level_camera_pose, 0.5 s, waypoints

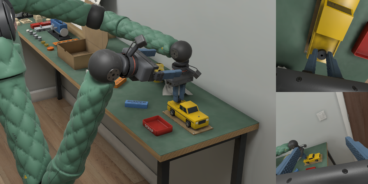R 76 493 1229, 77 20 61, 57 21 -79, 110. L 173 858 1740, -1 100 -1, -81 -1 -58, 22. Base. Camera 935, 0 43 90, 100 0 0
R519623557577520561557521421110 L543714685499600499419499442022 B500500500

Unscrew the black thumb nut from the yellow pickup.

L544714685500600500457500409012
